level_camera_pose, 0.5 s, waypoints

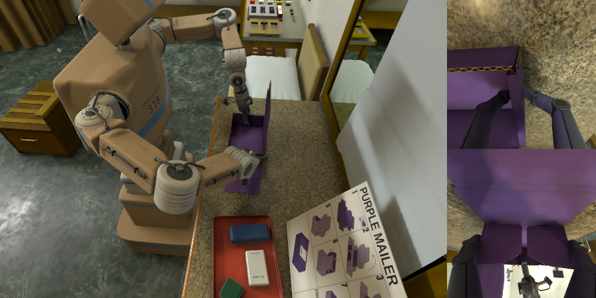R 86 753 630, 9 70 71, -99 0 13, 126, tips 0 -76 145, 0 85 139. L 111 765 838, 25 97 -6, 15 3 99, 3, tips 0 9 143, 0 -10 144. Base. Camera 785, 0 75 66, 100 0 0
R522688408509570571401500513126t500500500i500500500 L528691459525597494515503599003t500500500i500500500 B500500500

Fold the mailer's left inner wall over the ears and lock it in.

R520687403510569571401500514126i500496502 L528691459525597493514503599000t500476486i500533479 B501500500
